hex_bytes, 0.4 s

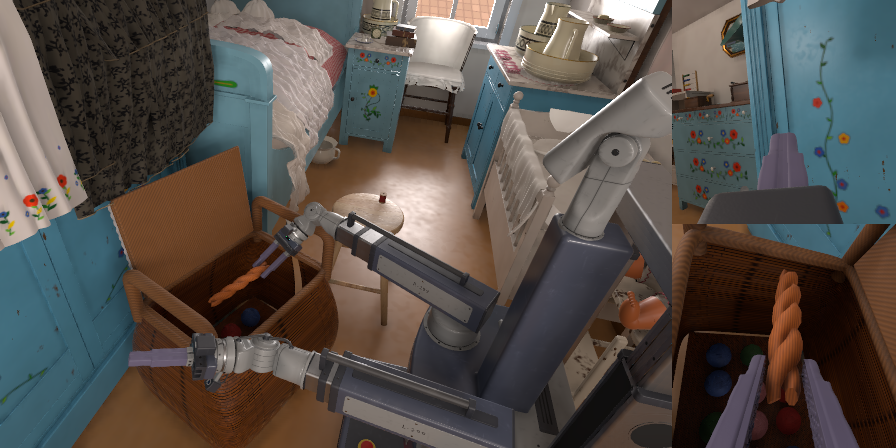R -147 897 965, -65 65 -40, -68 -26 69, 32. L -299 679 474, -91 -27 -31, -33 0 95, 0. Camera 1404, 5 59 81, 100 -9 0

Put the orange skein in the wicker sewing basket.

5FF8A6A21A11389799B87800801800800800800FF0
